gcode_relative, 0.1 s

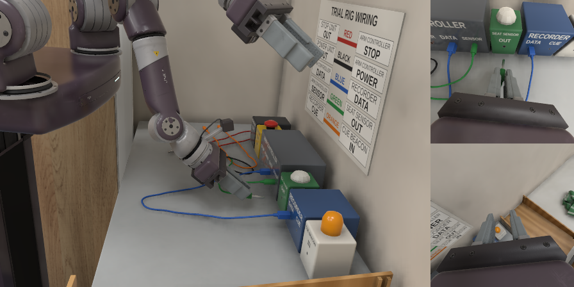R 536 -253 388, 73 -37 -57, -45 -89 0, 34. L 469 -48 52, 76 11 -64, 7 -99 -9, 13. Base. Camera 451 -835 483, -6 92 -38, 99 9 6

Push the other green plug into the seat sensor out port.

T2 G91 G1 X6.6 Y-0.2 Z-1.3 A-1.1 B-1.8 C1.4 S0.0
